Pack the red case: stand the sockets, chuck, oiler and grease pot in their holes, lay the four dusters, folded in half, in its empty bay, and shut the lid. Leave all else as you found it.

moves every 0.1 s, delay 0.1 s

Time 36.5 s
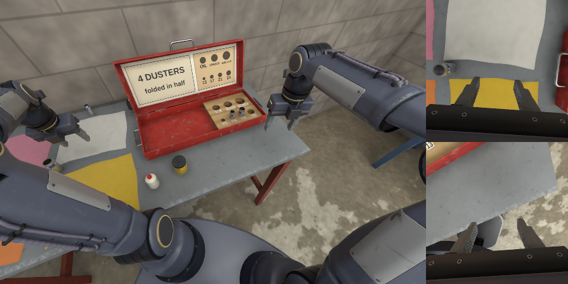C552 R556605347500600500600500506069e576538272 L381616341490597524593500537059e433534270

L456501485502493501500
L456503485502493501500
L459507486502494501500
L468519488502495501500
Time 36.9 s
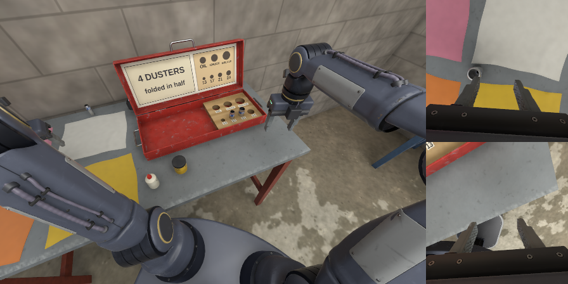C552 R556605347500600500600500506069e576538272 L359617334487596525588500547059e431535282

L477531491
L487537494501498501500
L496535497
L501528499
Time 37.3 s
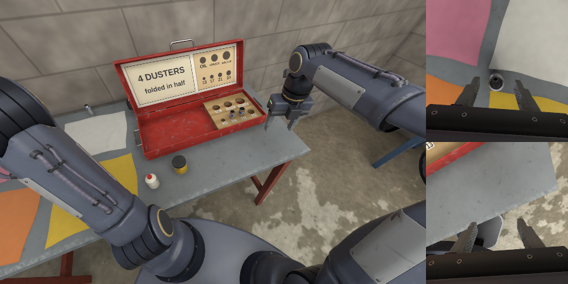C552 R556605347500600500600500506069e577538272 L348629330485595527585499552059e425541294

L501520499
L501511499
L501503499
hold
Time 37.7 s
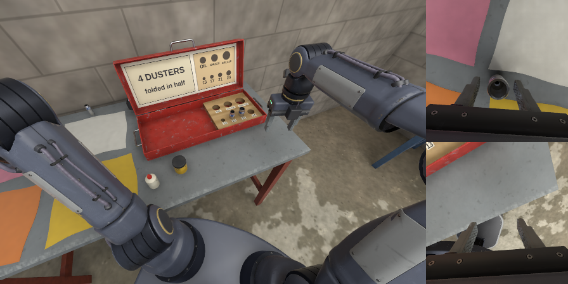C552 R556605347500600500600500506069e577538272 L348639330484595527585500552059e423544297

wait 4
L501499499
hold
hold
L501498499
hold
L501499499500500500460
